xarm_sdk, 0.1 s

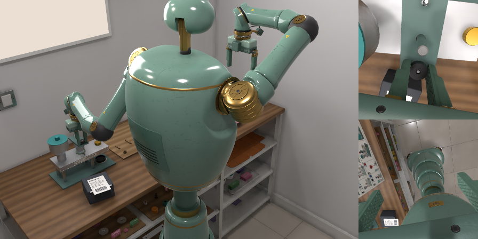R 347 26 582, 0 0 -100, 0 -100 0, 110. L -134 581 197, 0 0 -100, 99 -13 0, 23. Base. Camera -766 -837 1113, 58 65 -48, 74 -68 -3
right.set_servo_cartesian([347.2, 26.0, 581.6, -180.0, 0.1, 0.0])
right.set_gripper_position(850)
left.set_servo_cartesian([-134.2, 581.3, 196.7, 179.8, -0.3, 82.3])
left.set_gripper_position(181)
base.move(0.0, 0.0, 0.0)

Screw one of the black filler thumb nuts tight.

right.set_servo_cartesian([347.0, 26.1, 581.8, -180.0, 0.1, 0.0])
left.set_servo_cartesian([-134.9, 581.2, 196.3, 180.2, 0.1, 54.3])
left.set_gripper_position(138)
